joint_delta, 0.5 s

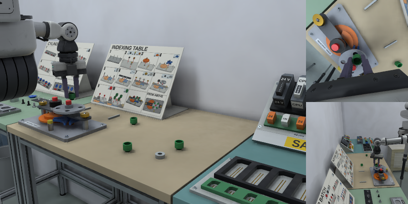R joints -93 106 93 104 76 83 101, 618 319 114, 0 0 -100, 93 -37 0, 26. Torso joints 596. Base. Camera -24 -594 368, 75 61 -26, 63 -78 -2

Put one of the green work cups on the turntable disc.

R495493509504510493503491 B500500500
